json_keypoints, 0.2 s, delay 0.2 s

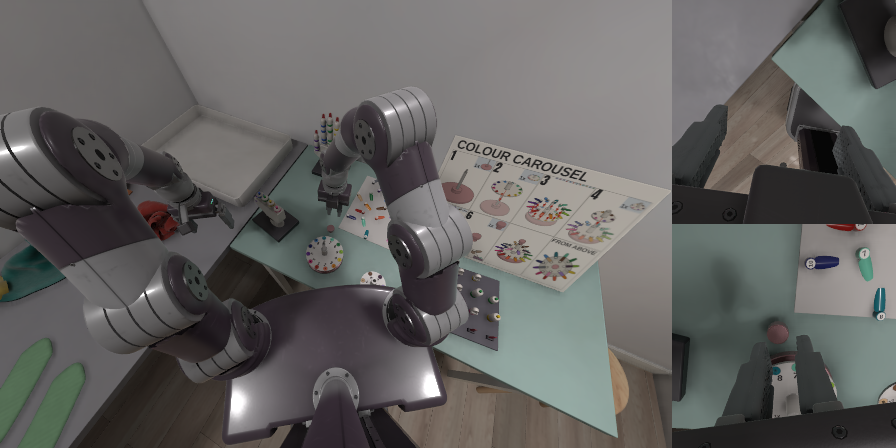R 424 -63 113, -1 1 -100, -34 -94 0, 23. L 379 301 182, 1 0 -100, 0 -100 0, 94. Base. Camera 10 -8 744, 50 -7 -86, -14 -99 0
{"right": {"points": [425.2, -63.7, 232.7, 430.9, -42.3, 112.8, 416.2, -82.8, 112.6]}, "left": {"points": [377.8, 300.3, 302.2, 378.7, 243.5, 182.1, 378.8, 357.5, 182.3]}, "base": [0.0, 0.0, 0.000]}

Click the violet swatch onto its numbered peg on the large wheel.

{"right": {"points": [502.9, -139.8, 201.8, 515.6, -122.1, 81.8, 489.7, -156.5, 81.8]}, "left": {"points": [377.1, 300.0, 302.6, 377.9, 243.3, 182.4, 378.0, 357.3, 182.7]}, "base": [-0.1, 0.2, 0.000]}
